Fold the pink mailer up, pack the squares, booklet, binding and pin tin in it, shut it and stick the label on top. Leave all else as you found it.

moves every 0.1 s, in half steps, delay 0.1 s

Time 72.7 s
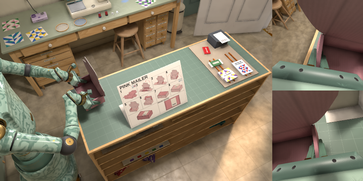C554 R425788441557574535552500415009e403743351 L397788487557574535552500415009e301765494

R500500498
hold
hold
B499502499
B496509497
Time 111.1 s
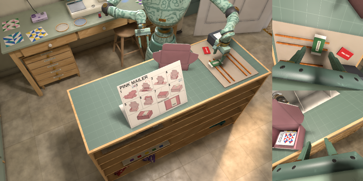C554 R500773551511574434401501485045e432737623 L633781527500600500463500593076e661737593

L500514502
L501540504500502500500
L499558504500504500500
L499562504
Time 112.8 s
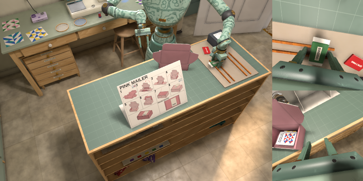C554 R500773551511574434401501485045e432737623 L633799527501600499465501594069e657745596

hold
L500504502502500501496
hold
L499504504504500499496
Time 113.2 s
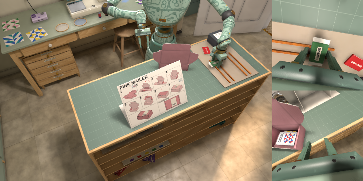C554 R500773551511574434401501485045e432737623 L633799527500600499465501593061e657745597

hold
L499504504502500500496
hold
L501504504502500501496
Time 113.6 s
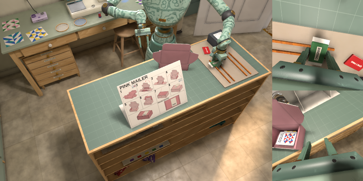C554 R500773551511574434401501485045e432737623 L633799528501600499464501593054e657745597

hold
L500504502502500500496
hold
hold
hold
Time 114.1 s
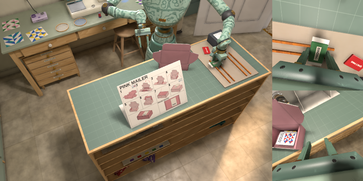C554 R500773551511574434401501485045e432737623 L633799528500600499464501593051e657745596

L500492502
L500478502e503494497
L500454500e509484494
L495442503e512476491
L466452514502492500500
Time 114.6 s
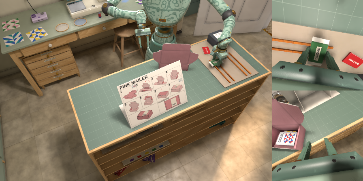C554 R500773551511574434401501485045e432737622 L633792528500600500464501593051e659742595

L436470524502482501500
L419478530503478503500
L411480532501478504500
L409482533501476506500
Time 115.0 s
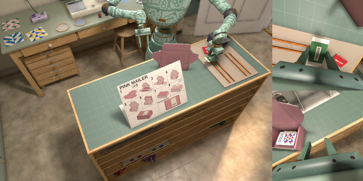C554 R500773551511574434401501485045e432737622 L620786533499600501453499588051e658740593

L406482529502474508500e474510480
L405482523502470508500e467514475
L404484520502468508500
L402486514502468508500
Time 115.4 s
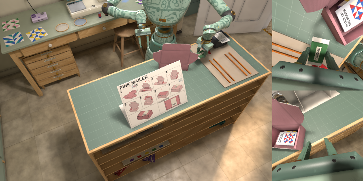C554 R500773551511574434401501485045e432737622 L600782538495600501436496577051e652742587

L401486510502466508500
L402488505503464505500
L405492501503462503500e435510460
L408494494504462501500e426508460
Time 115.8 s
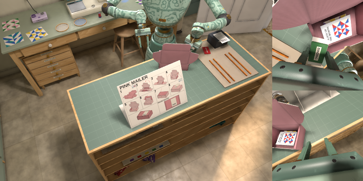C554 R500773551510574434401501485045e432737622 L579780539491600501419492558051e640743578

L409494491504460499500e422500459
L411494489503460495500e420492460
L415498488502460491500e417488463
L419500489499458488500e414484468
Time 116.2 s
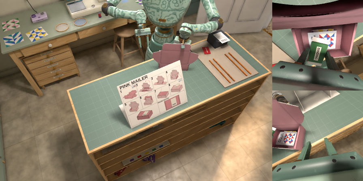C554 R500773551510574434401501485045e432737622 L560779537493600502405492532051e622742570

L429502489497460486500
L457502494498476490500
hold
L500500502498498500500
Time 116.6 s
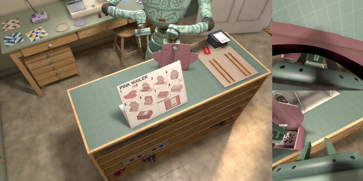C554 R500773551511574434401501485045e432737622 L547780535501600500400501510051e611739566

hold
hold
hold
hold
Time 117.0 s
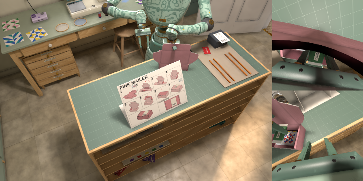C554 R500773551511574434401501485045e432737622 L548780535501600500400501509051e611739566

L496522499
L491544498500498502500
L493556498
L498554500500498500500
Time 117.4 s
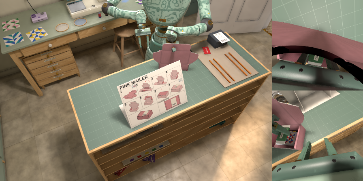C554 R500773551511574434401501485045e432737622 L546786535500600500400500508051e609743568

L500546502
L500536500
L500524500
L500514500500500500511
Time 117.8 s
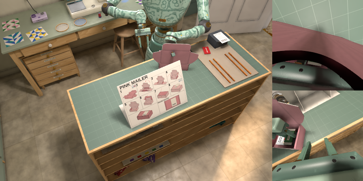C554 R500773551511574434401501485045e432737622 L546796535500600500400500508051e608747571

hold
L500500502
hold
hold
hold
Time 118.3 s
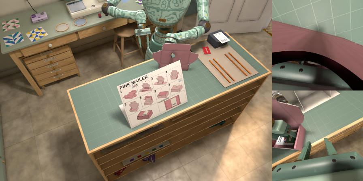C554 R500773551511574434401501485045e432737622 L546797535500600500400500508062e608747571

L500472500e501494496
L500444502
L502424508
L508424515500504500500
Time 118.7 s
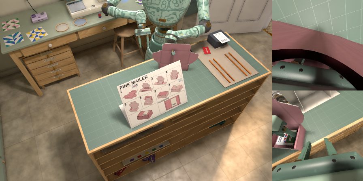C554 R500773551511574434401501485045e432737622 L546787535500600500400500508062e609744568

L533448519501524506500
L565476523502544510507
L585494527502554510500e591518533
L591498527500554510509e591518542
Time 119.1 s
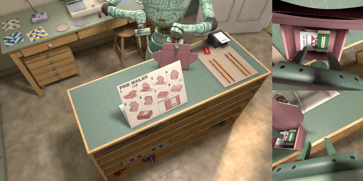C554 R500773551511574434401501485045e432737623 L558780540495600501406495534069e623742570

L592500531499552506500e592512545
L594500532499552504509e590504548
L596500532499550502500e587498551
L599500533496548501509e586492555
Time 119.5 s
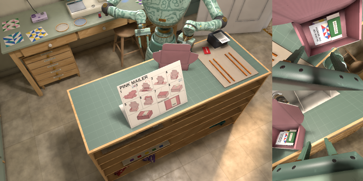C554 R500773551511574434401501485045e432737623 L577780546491600502425492566087e642744581

L599502535498546499500e583486560
L599502535497546497506e579480563
L599502535497546495500e576472566
L598504538497544495500e572464567
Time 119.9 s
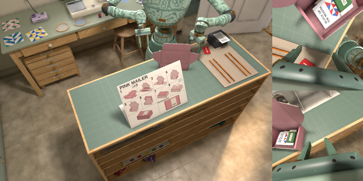C554 R500773551511574434401501485045e432737622 L598780554493600501452496587102e659740594

L596504538497542495500e568452568
L592504537499542494500e564442567
L583504535498540492500e554434559
L574506531498536492500e540446554
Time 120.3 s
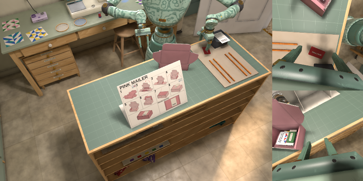C554 R500773551511574434401501485045e432737623 L617781562498600500480499598102e673728609

L550504521499526494500e522474540
L523502511e509492518
hold
L500500500502500500500
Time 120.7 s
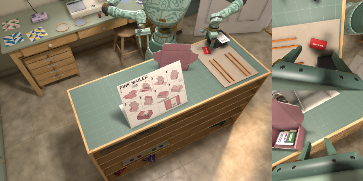C554 R500773551511574434401501485045e432737622 L623781564500600500492500600102e676725614

hold
hold
hold
hold
L501536504
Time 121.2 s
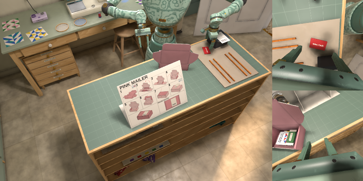C554 R500773551511574434401501485045e432737622 L623781564500600500492500600102e676724614

L500570508500502500500
L499576506e480566526
L500562502e479558524
L500546502
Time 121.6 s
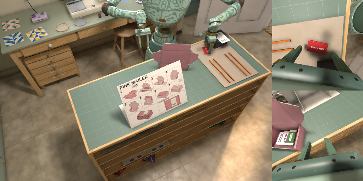C554 R500773551511574434401501485045e432737622 L623794565500600501493499600102e672736618

L499534502
L500522500
L500512500
hold
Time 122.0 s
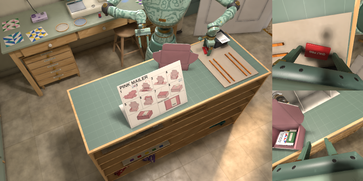C554 R500773551511574434401501485045e432737622 L623801565500600500493500600102e670740620

hold
hold
L500504502502500500496
hold
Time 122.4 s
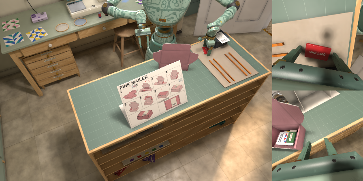C554 R500773551511574434401501485045e432737623 L623801565500600499493501600101e670740620

L500504502502500500496
hold
L500504502502500501496
hold
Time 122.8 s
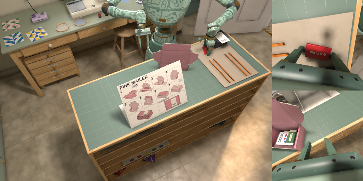C554 R500773551511574434401501485045e432737623 L623801565500600499493501600091e670740620

L501502504502500500496
hold
L499502502502500500496
hold
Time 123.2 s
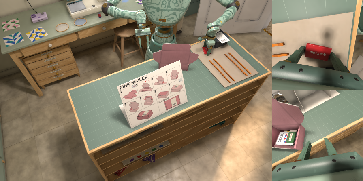C554 R500773551511574434401501485045e432737622 L623801565500600499493501600083e670740620

L500504502502500501496
hold
L501502504502500500496
hold
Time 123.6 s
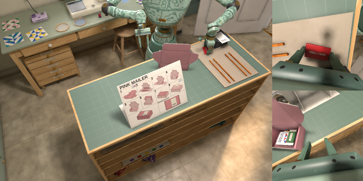C554 R500773551511574434401501485045e432737623 L623801565500600499493501600080e670740620

hold
hold
L500492502
L500478502
L500454500
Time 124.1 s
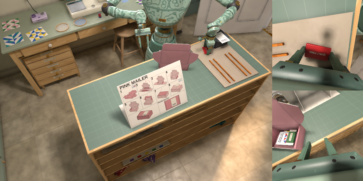C554 R500773551511574434401501485045e432737622 L623800565500600500493500600079e671738619

L495442497e514464482
L468450485499500506500
L439466472497500513500
L421474464498500517500
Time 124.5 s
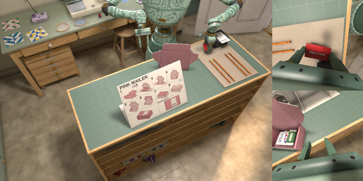C554 R500773551511574434401501485045e432737623 L619790563498600500493500600079e671735613

L417476463498502517500
L415476463499504515500e448544447
L415476463499504513500e441542443
L413478464500506508500e437534437
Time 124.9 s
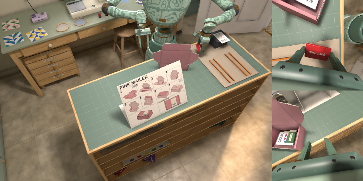C554 R500773551510574434401501485045e432737622 L602785555487599499495500600079e661744601

L413480466499508504500e432524434
L416480467500508500500e428516433
L418484469499508496500
L420488468500508492500
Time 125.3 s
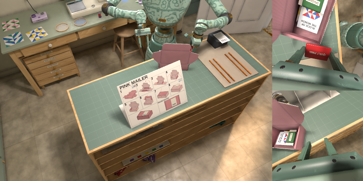C554 R500773551510574434401501485045e432737622 L584781547485599501500499600079e645748586

L423490470499510488500
L425494473498510482500
L435498477495508481500
L459500485497504486500
